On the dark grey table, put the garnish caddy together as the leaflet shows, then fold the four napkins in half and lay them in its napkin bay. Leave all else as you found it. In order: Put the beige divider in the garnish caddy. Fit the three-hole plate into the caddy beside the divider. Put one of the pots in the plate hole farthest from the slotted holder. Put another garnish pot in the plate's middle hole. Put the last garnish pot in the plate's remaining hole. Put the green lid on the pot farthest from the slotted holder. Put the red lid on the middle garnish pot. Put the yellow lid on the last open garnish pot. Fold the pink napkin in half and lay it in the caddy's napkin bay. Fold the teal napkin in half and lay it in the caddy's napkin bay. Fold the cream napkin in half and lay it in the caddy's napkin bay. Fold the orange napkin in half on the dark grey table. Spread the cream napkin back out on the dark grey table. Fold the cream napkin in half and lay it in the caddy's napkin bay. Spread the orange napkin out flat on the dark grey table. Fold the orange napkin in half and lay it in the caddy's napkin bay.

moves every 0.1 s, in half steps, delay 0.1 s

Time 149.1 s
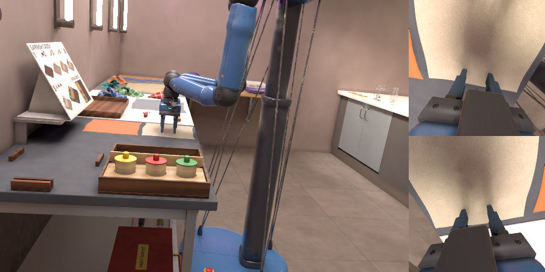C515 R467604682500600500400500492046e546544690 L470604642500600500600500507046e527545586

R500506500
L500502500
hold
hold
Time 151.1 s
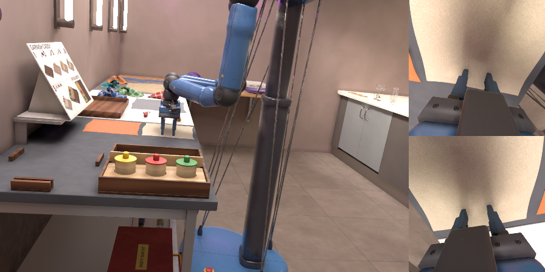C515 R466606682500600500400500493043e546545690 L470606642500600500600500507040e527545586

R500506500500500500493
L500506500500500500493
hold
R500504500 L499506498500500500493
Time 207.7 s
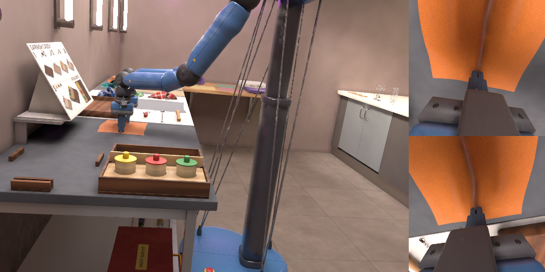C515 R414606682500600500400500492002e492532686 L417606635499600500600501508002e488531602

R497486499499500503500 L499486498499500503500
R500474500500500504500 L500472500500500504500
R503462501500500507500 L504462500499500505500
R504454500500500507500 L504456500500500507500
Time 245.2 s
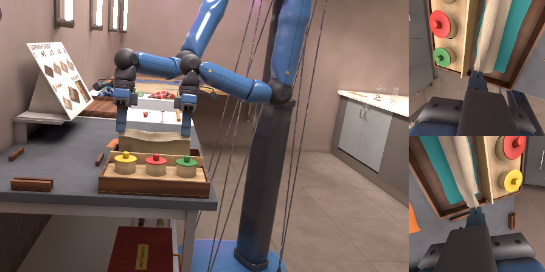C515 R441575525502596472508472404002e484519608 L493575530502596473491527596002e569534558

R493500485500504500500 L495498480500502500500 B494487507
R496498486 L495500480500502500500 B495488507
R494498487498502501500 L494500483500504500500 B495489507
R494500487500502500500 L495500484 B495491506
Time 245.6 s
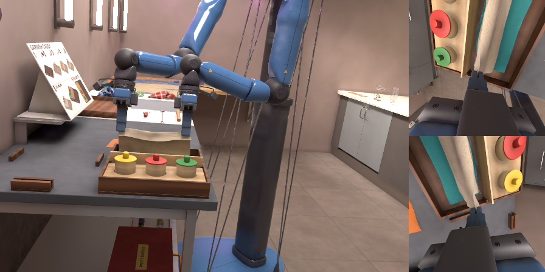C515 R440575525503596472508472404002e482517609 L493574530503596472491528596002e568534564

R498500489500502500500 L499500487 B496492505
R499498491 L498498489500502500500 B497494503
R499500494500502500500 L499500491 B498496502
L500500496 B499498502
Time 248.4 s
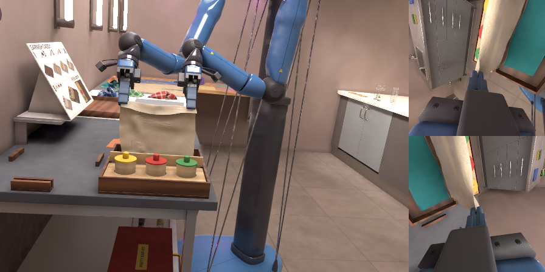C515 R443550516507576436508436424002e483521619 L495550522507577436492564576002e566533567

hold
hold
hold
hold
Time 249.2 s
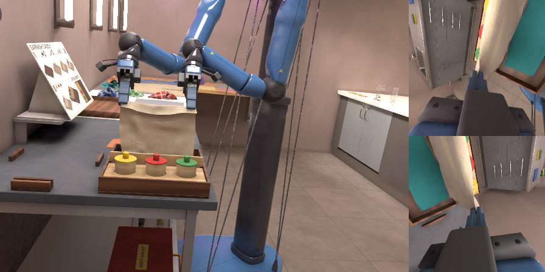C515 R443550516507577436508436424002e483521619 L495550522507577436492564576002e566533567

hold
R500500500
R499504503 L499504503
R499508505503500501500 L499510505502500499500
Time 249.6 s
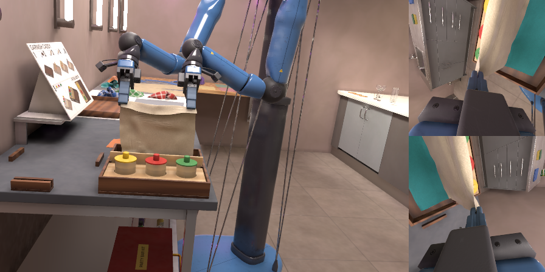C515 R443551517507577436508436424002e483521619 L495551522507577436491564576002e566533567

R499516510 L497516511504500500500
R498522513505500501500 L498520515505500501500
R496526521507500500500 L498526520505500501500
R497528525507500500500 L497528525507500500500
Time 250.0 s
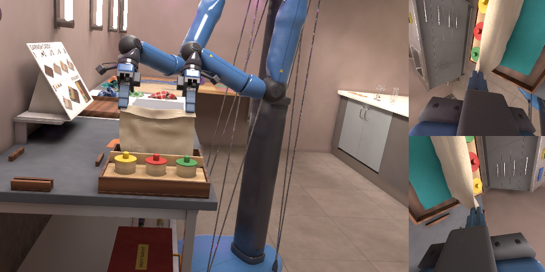C515 R442555520507579439508439421002e484522620 L495555525507579439491561578002e567533568

R496530528505500501500 L496528528508500502500
R497528530508500502500 L496530528508500502500
R497528530508500502500 L497530530507500500500
R496530528508500502500 L497528530510500501500
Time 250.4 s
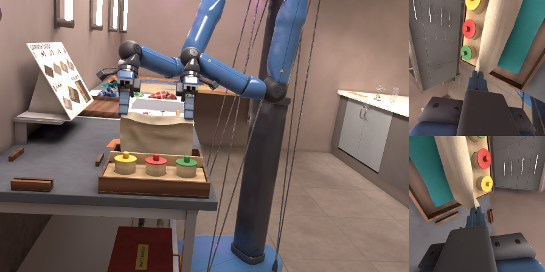C515 R442562526506583444509443418002e485524623 L494562532506582443491557582002e568534568

R496530528510500501500 L499528529510500501500
R497528530512500500500 L497530530510502501500
R497528530512500500500 L497530530511502503500
R497530530510500501500 L497528530513500502500
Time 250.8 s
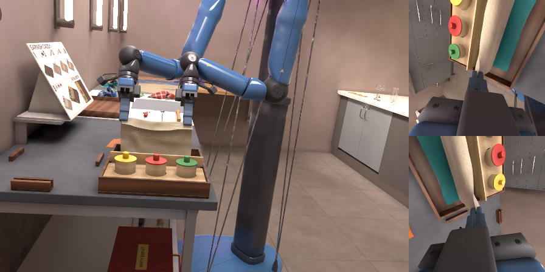C515 R441568532506587451509450414002e486525625 L493569538505586450491550586002e569534568

R499530529511500503500 L496528528513500502500
R499530529511500503500 L496530528513500502500
R496530528513500502500 L497530530512500500500
R496530528512500500500 L496530528510500501500
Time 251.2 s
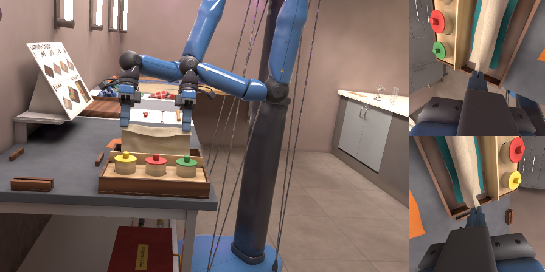C515 R440576539504591458510458410002e487526627 L493575545505591458491542590002e569534568

R497528525510500501500 L497528525511500503500
R497526523508500502500 L499526522510500501500
R499520517507500500500 L498520515507500500500
R500514512505500501500 L497514511505500501500
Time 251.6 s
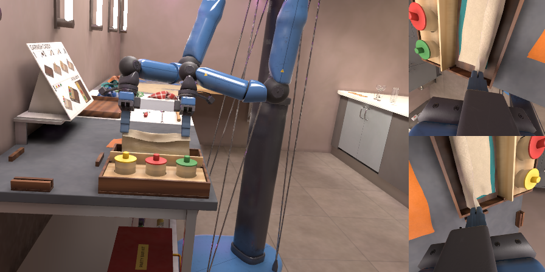C515 R440581544504593464510464407002e487526628 L492581549504593464490536593002e569534568

R500510507 L500512507
R500510504503500501500 L501510506
hold
hold
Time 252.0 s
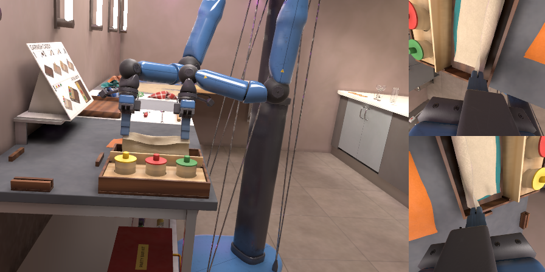C515 R440583545503594466510466406002e487526628 L492583551504594465490535593002e570534568

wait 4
R501500497 L501500495
R501502490 L503502489
R503504482500502500500 L503504482
R505506478 L505506474500502500500
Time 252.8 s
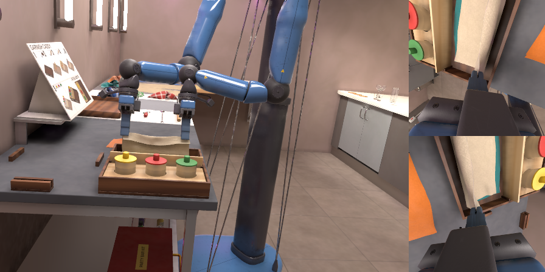C515 R440583543503594466510466407002e486525626 L492584549504594466490535593002e570534568

R505508474497502499500 L506510468
R506512471 L507512465498502501500
R507516470497502499500 L507516465497502499500
R506518471 L506518468497504499500
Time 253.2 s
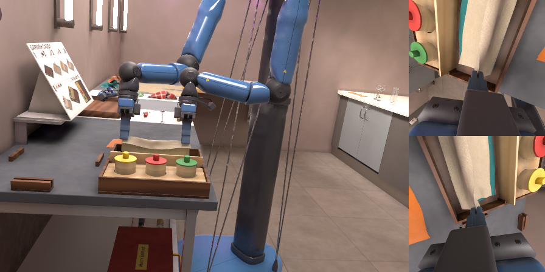C515 R441586537503594465509465407002e485524622 L494586542503594465491535593002e571534568

R505520474496502500500 L505520469496502500500
R504520476496504500500 L504520472496502500500
R504520479496504500500 L504520476496502500500
R505520481496502500500 L504520479496502500500
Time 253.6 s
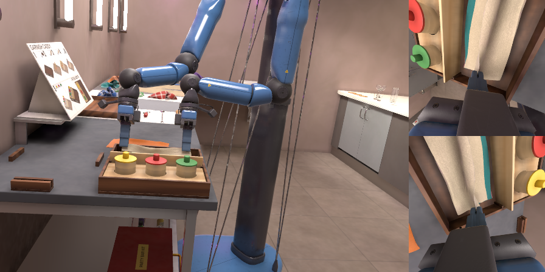C515 R442591531503593462506462408002e484522618 L494591535503593463493538592002e572534568

R504520484496500500500 L503520482496502500500
R502520487497500499500 L502520485
R500520493 L502520492497500499500
R501518497498502501500 L501518497
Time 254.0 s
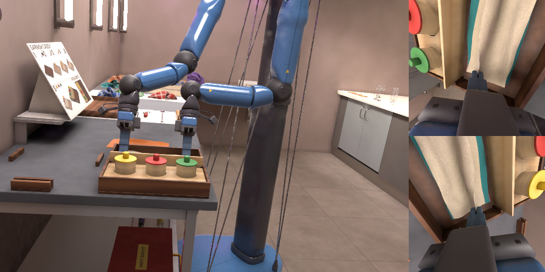C515 R443596528503592460506460409002e483520616 L495596531502592460494540591002e572534568

R501514502 L500516500
R501512506 L499512503
R500508504 L500508504
R499504503 L500504504
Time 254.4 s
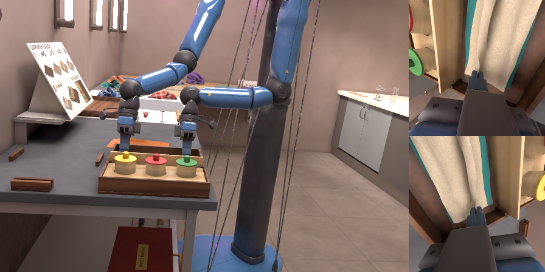C515 R443599528502591459505459409002e483520616 L495599531503591459494541591002e572534568

R498502501 L499502503
R499504503 L499502503
hold
hold
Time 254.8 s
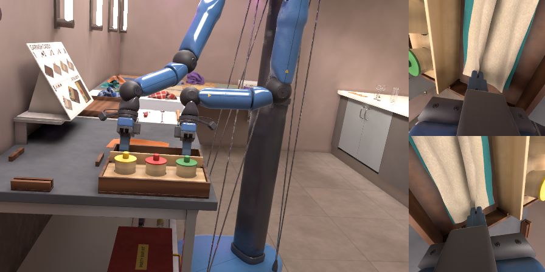C515 R443600529502591459505459409002e483520616 L495600532502591459494541591002e572534568

hold
R500494500499498498500 L500494500
R500486500 L500488500
R500478500497500499500 L501480502497500499500
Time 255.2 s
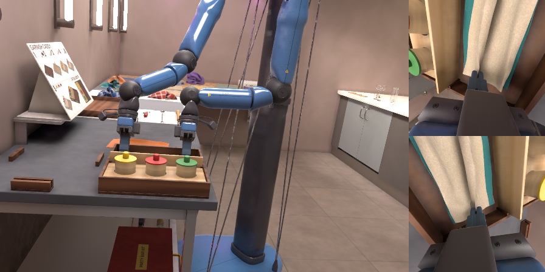C515 R443598529503591459506459409002e483520616 L495598532502591459494541591002e572534568

R501472502496500500500 L500472504496500500500
R500464504496500500500 L500462504495500499500
R499454503496498500500 L500454504495498499500
R499448503495498499500 L499448503493498500500
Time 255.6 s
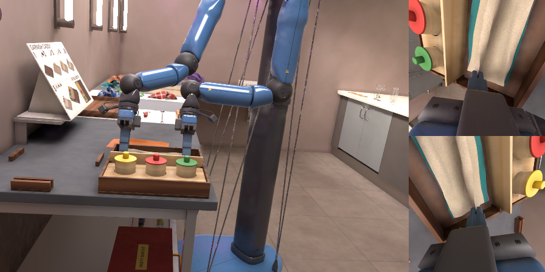C515 R443590529503590456506456411002e485523620 L495590533503590456494544590002e573534568

R500444500493500500500 L498446501493500500500
R500442496493500500500 L499442498493498500500
R499440491492498498500 L500440496492498498500
R498438489492498498500 L500440496492498498500
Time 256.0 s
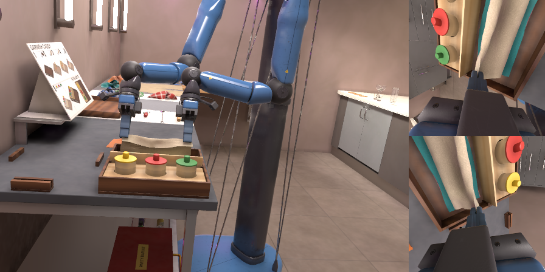C515 R442577529504587451507451413002e486524623 L495577533504587451493549587002e572534568

R498438489493498500500 L500438493493498500500
R501440490493498500500 L499438491493500500500
R499440491491500501500 L499438491491500501500
R499440494492504502500 L499440491491502501500
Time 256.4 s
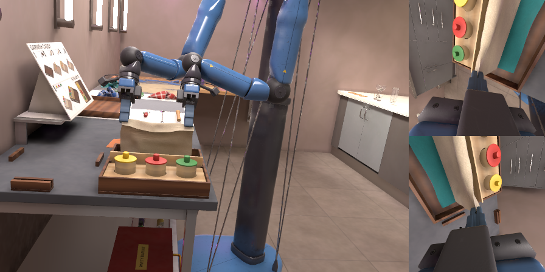C515 R442564526504584446507446416002e486524623 L495563531503584446493554584002e570534568

R498440497493506504500 L498442492492506502500
R497444502493508504500 L495444491493510504500
R493446507494512501500 L492446491493512504500
R485452518496516500500 L486450492494514501500
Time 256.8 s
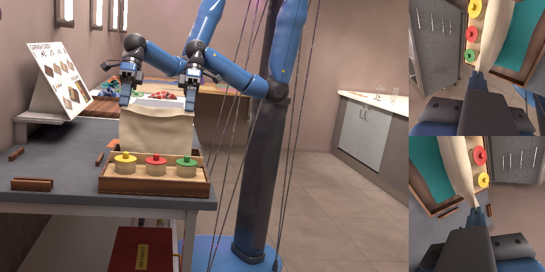C515 R441551527498581441503441419002e487525624 L493551529497581442497558581002e569534568

R479458527497520502500 L480458494496518500500
R475466536497522499500 L475466494497522499500
R475474543499524498500 L472474496498524497500
R478484544498524497500 L472482496498524497500
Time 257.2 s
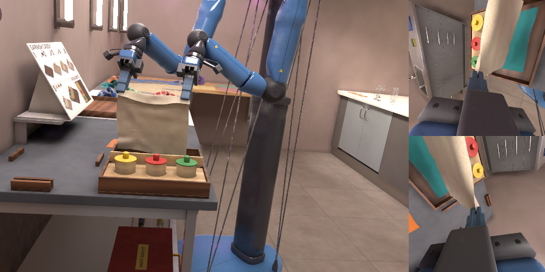C515 R436543535488580441489440421002e488527628 L488543528489580441511560579002e565533568

R483490541500522496500 L475488497499522498500
R488494533501518497500 L480492498499518498500
R491496524499512498500 L486496499499514498500
R493496519499510498500 L488498500499510498500
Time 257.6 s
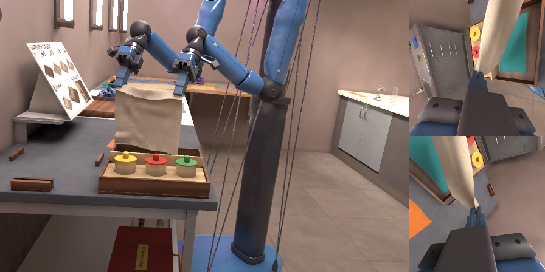C515 R433541542482580442477440424002e490528632 L483541527482580442523560576002e564533567

R494498513501508497500 L490498499499508498500
R497498507 L493498500
hold
hold
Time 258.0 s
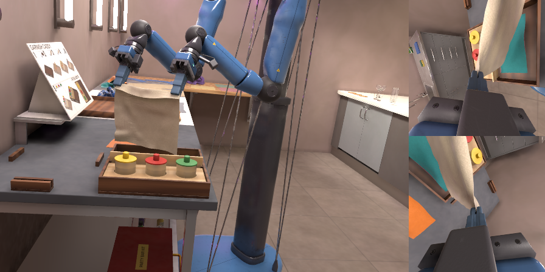C515 R432541544481580443474440424002e490528633 L482541527480580443526560575002e563533567

hold
hold
B500499494
B500498484
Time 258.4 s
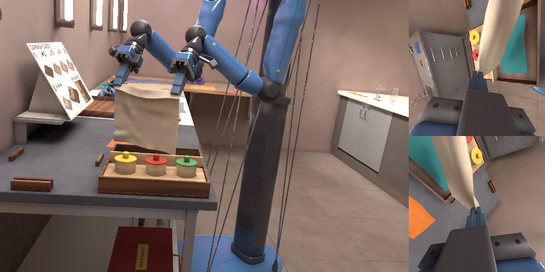C515 R432541545480580443473440424002e490528633 L481541528480580443526560575002e562533567

B499497472
B499496460
R498500504498500501500 B499494449
B499493441
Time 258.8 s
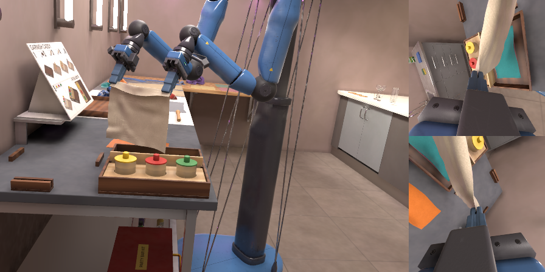C515 R422541562474580446465440428002e491528643 L470541539473580446535560572002e555533569

B498493434
R501498502 B498493430
B498492426
B498492426
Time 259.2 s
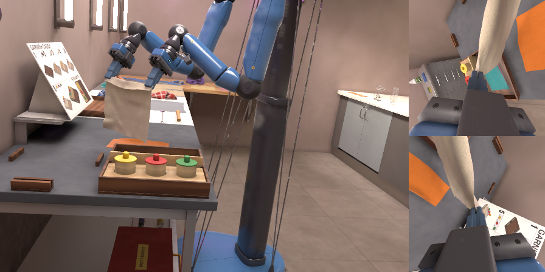C515 R411541596463580453450440438002e495528660 L452541563462580453550560562002e542533574

B498492427
B499493431
B499494437
B498494444
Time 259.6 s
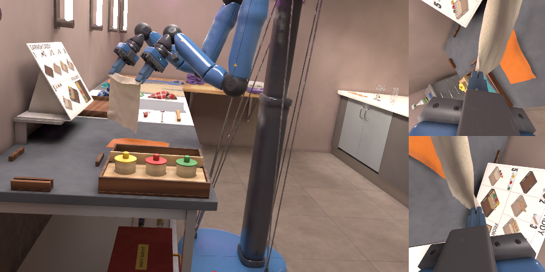C515 R407541631453580461438439450002e503528675 L441541590453580462562561550002e531533581

B499495453
B500496465
B500497476
B499499488
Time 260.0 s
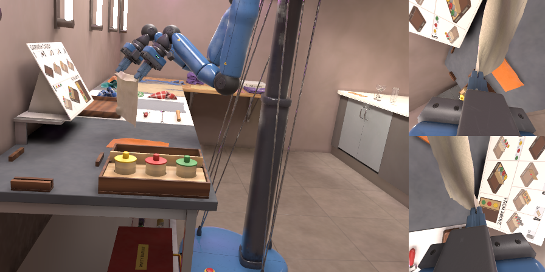C515 R408541650449580467433439457002e509529683 L437541605449580467567561543002e525533586

hold
hold
hold
hold
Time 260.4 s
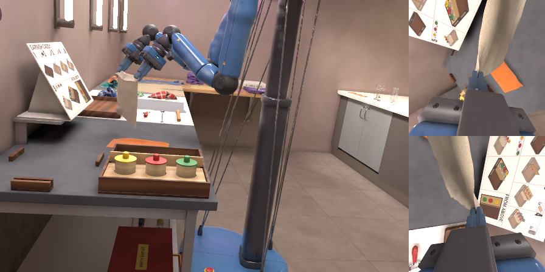C515 R409541650449580468433440457002e509528683 L437541605449580468567560543002e525533586

hold
hold
hold
hold
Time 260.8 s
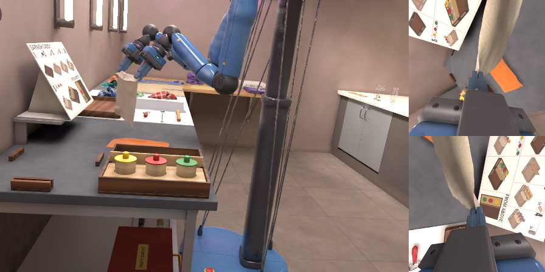C515 R409541650449580468433440457002e509528683 L437541606449580468567561543002e525533586

hold
hold
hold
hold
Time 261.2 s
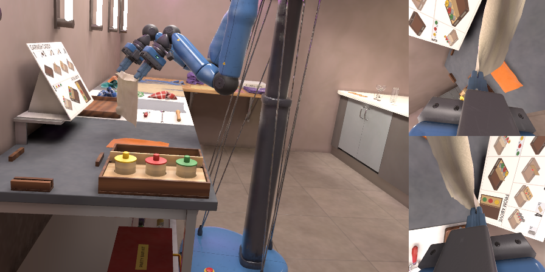C515 R409541650449580468433440457002e509528683 L437541605449580468567560543002e525533586

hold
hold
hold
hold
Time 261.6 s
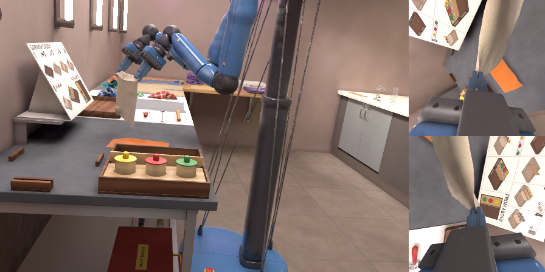C515 R409541650449580468433440457002e509528683 L437541606449580468567560543002e525533586

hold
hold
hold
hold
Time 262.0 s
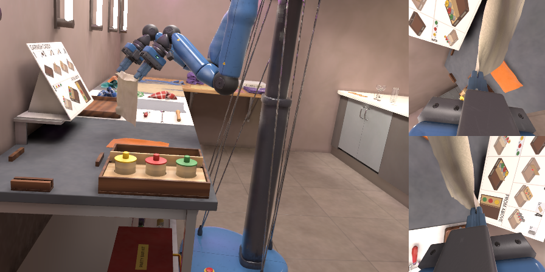C515 R409541650449580468433440457002e509528683 L437541606449580468567560543002e525533586

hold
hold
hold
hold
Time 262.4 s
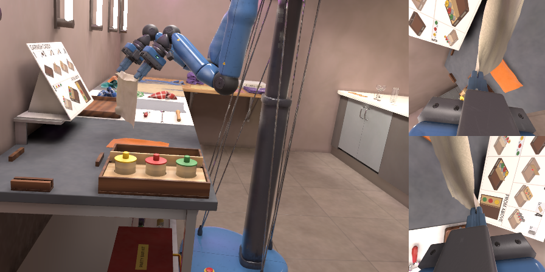C515 R409541650449580468433440457002e509528683 L437541606449580468567560543002e525533586

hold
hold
R509500506500502500500 L505500504500502500500
R518502515502506499500 L510502508500506500500
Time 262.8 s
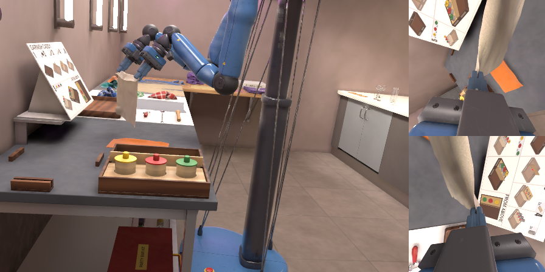C515 R409541650449580468433440458002e510529683 L437541606449580468568560542002e525533586

R528504523501510497500 L514504515501510497500
R537506529501512497500 L519504519501512497500
R545508536501514497500 L521506522502514496500
R550508540501516497500 L523508526502518496500
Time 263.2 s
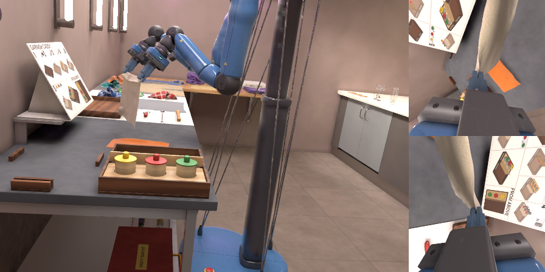C515 R417542657448581473428441464002e518531685 L441542610448581473572559537002e528533584

R554508542502518496500 L524508528501518497500
R554508542502518496500 L525508529501518497500
R553508540502518496500 L525508529502518496500
R553510538502518496500 L526508527502516496500
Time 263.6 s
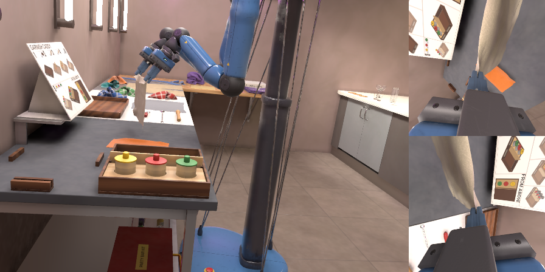C515 R429544666446582481422443473002e530533688 L446544616446582482578557526002e532534582

R556510534501516495500 L527510526501516495500
R557510531501514495500 L532512525501514495500
R555512529501512495500 L535512523501512495500
R555512525501510495500 L538512519501512495500
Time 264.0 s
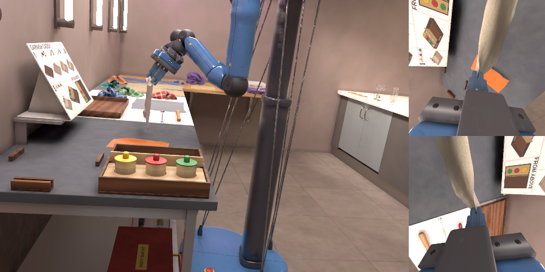C515 R442547673448584488418446482002e543533689 L453547622448584488582553518002e534534579

R555512520501510495500 L538512516501510495500
R553512517501508495500 L539512514501506495500
R551512514501506495500 L539512514501506495500
R549514515500506493500 L536512513500506493500
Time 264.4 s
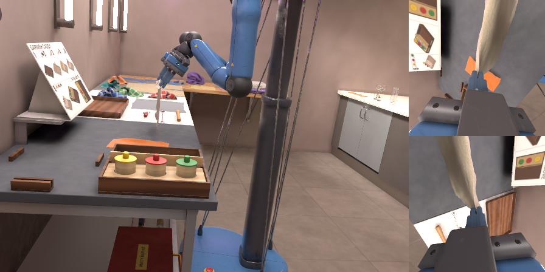C515 R454549677451587492414450486002e554532691 L462549625450587492585550514002e537533575

R544514515500506493500 L533512512500506493500
R539514514501506495500 L531514512501506495500
R527520509503504493500 L521520508503506493500
R515528505502504492500 L508528505502504492500
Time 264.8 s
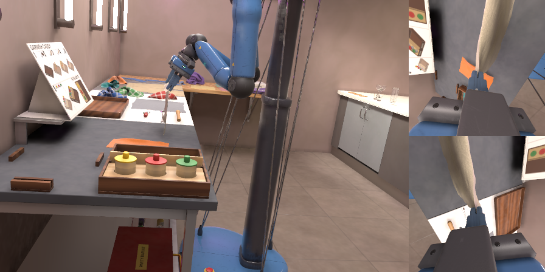C515 R462553680455589495412454490002e562530692 L468553628455589495588546510002e539533572

R497530502500502493500 L491530501500502493500
R480532498501500495500 L478532499501500495500
R472532496500500496500 L473532498501500495500
R470532497500500496500 L470530497
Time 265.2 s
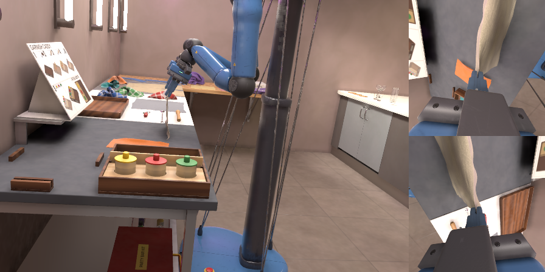C515 R459560680459591495409459490002e559531691 L465560628459591496591541510002e539533574

R467532496501500497500 L467532496501500497500
R467532496501500497500 L466534495501500497500
R465534496500500496500 L466534495501500497500
R462536495500500496500 L465536496500500496500
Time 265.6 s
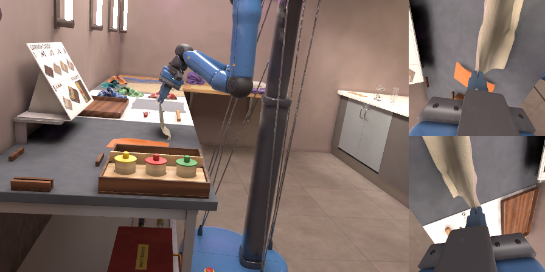C515 R451568679462592495408461490002e551533690 L457568627461592496592539510002e537533577

R462538495501500497500 L460538496
R462538495501500497500 L460538496501500497500
R460538496 L462538495
R460538496501500497500 L461538493
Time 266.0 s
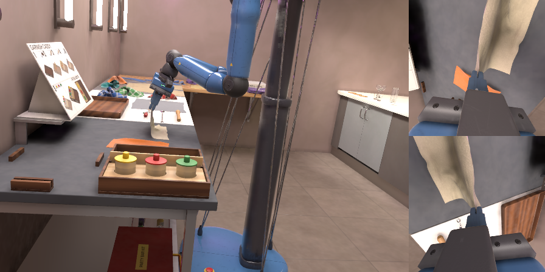C515 R442577678464593496407464490002e542534689 L448577626464593496593536510002e533534581

R462538495 L462538495501500497500
R462538495 L460538496
R460538496500500500500 L459538494
R459536494501500497500 L459536494499500498500
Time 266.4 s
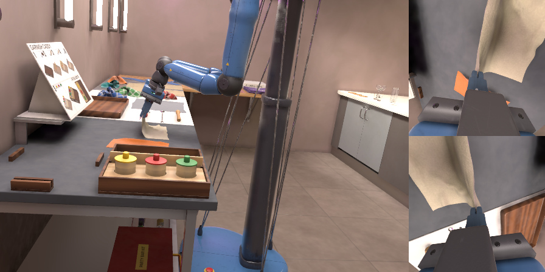C515 R434586677465594496407465490002e533533688 L439586625465594496593535510002e527533584

R459534494 L460534496
R460532496 L460532496502500499500
R462530495499500498500 L462530495502500499500
R464528494 L462528495
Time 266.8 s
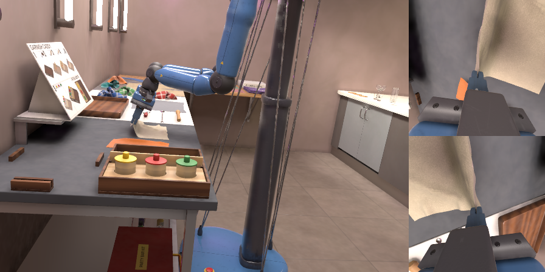C515 R424593676467594496406467490002e523532687 L430593624467594497594534510002e520533588

R463524497 L463524497499500498500
R463520497501500497500 L465520496501500497500
R465514496 L465514496501500497500
R466510495501500497500 L465510496501500497500
